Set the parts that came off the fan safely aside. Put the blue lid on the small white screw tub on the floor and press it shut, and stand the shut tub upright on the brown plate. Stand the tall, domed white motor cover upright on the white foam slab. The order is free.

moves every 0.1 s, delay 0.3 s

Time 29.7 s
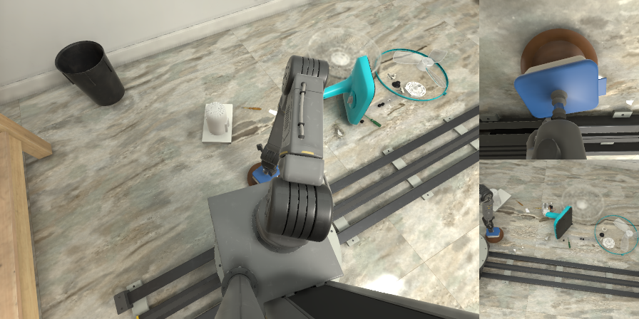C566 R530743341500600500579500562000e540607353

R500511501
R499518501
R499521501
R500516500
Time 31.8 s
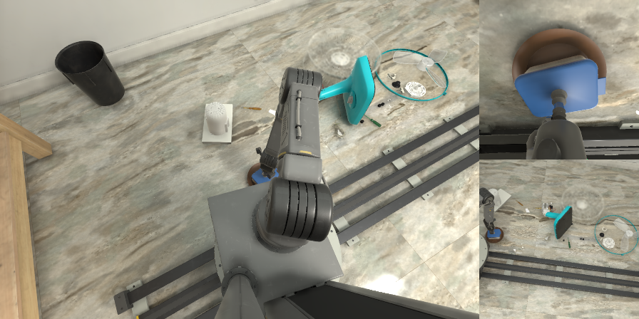C566 R530752341500600500579500561040e539617353

R500466500
R500469500
R500476500
R500485500
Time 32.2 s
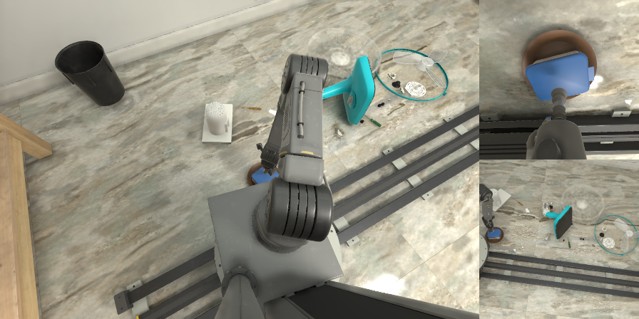C566 R530740341500600500579500562040e539606353

R500494500
hold
hold
hold
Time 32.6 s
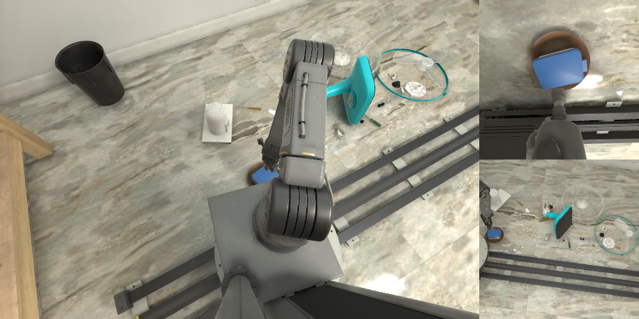C566 R530730341500600500579500561040e538595351

hold
hold
hold
hold
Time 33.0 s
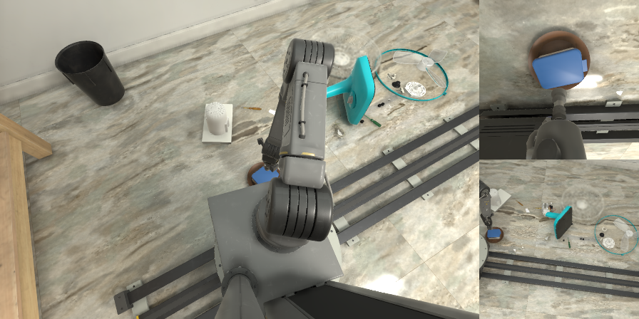C566 R530730341500600500579500562040e538594351

hold
hold
hold
hold
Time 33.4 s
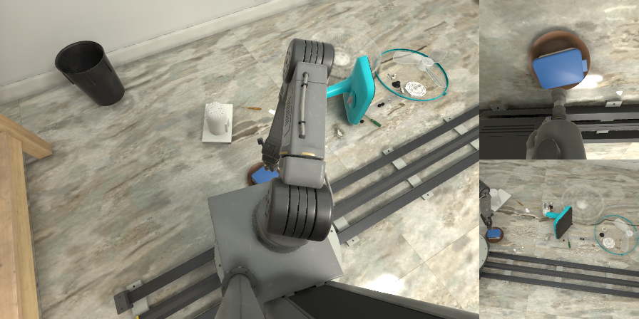C566 R530730341500600500579500562040e538594351

done
